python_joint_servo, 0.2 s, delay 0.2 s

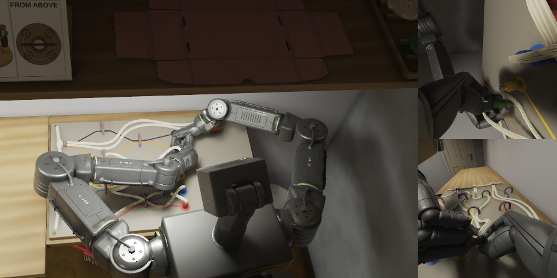R joints 80 36 -95 87 129 -53 -8, 466 -24 29, -62 29 -72, 54 83 -13, 6, tips 12 25 104, 13 51 105, 6 37 53, -8 35 48, -18 34 44. L joints 86 33 -106 130 17 -54 19, 449 -29 54, 74 0 -67, 0 100 0, 0, tips 8 -31 105, 14 -43 105, 6 -37 55, -9 -35 49, -18 -34 45. Torso joints 687. Base. Camera -323 307 1385, 50 -27 -82, -28 -95 14
right.servo_j([1.391, 0.635, -1.664, 1.524, 2.255, -0.929, -0.140])
right.gripper.move(0.006)
right.move_thumb(0.012, 0.025, 0.104)
right.move_index(0.013, 0.051, 0.105)
right.move_middle(0.006, 0.037, 0.053)
right.move_ring(-0.008, 0.035, 0.048)
right.move_little(-0.018, 0.034, 0.044)
left.servo_j([1.502, 0.568, -1.851, 2.271, 0.297, -0.942, 0.329])
left.gripper.move(0.000)
left.move_thumb(0.008, -0.031, 0.105)
left.move_index(0.014, -0.043, 0.105)
left.move_middle(0.006, -0.037, 0.055)
left.move_ring(-0.009, -0.035, 0.049)
left.move_little(-0.018, -0.034, 0.045)
torso.move(0.687)
base.move(0.000, 0.000, 0.000)

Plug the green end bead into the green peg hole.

right.servo_j([1.473, 0.562, -1.740, 1.471, 2.229, -1.038, -0.068])
right.gripper.move(0.000)
right.move_thumb(0.013, 0.035, 0.102)
right.move_index(0.014, 0.042, 0.103)
right.move_middle(0.006, 0.038, 0.053)
right.move_little(-0.018, 0.035, 0.043)
left.servo_j([1.497, 0.566, -1.852, 2.279, 0.289, -0.953, 0.332])
left.move_thumb(0.013, -0.043, 0.102)
left.move_index(0.015, -0.034, 0.102)
left.move_middle(0.006, -0.037, 0.056)
left.move_little(-0.017, -0.034, 0.045)
